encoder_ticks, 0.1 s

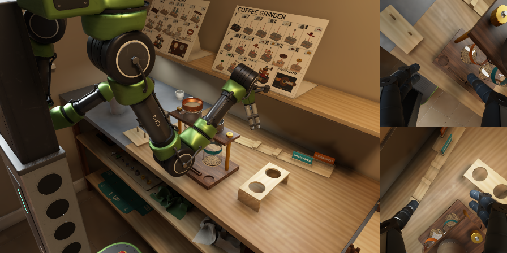R joints 5 15 115 27 -86 130, 618 -232 1056, 31 -11 -94, -65 -75 -13, 99, tips 0 -58 145, 12 57 146, -12 57 146. L joints -26 -23 141 13 -67 148, 376 71 986, 31 0 -95, 56 -81 18, 91, tips 0 55 146, 12 -54 147, -12 -54 147. Torso joints 677. Base. Camera -250 -803 1623, 58 62 -52, 73 -68 0
2108,2222,3352,2355,1065,3522,99,0,-58,145,12,57,146,-12,57,146,1748,1785,3653,2191,1286,3728,91,0,55,146,12,-54,147,-12,-54,147,677,0,0,2048

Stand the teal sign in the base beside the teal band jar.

2154,2211,3322,2375,1129,3461,99,0,-59,145,12,58,146,-12,58,146,1748,1785,3652,2192,1287,3727,92,0,55,145,12,-54,147,-12,-54,147,677,0,0,2048
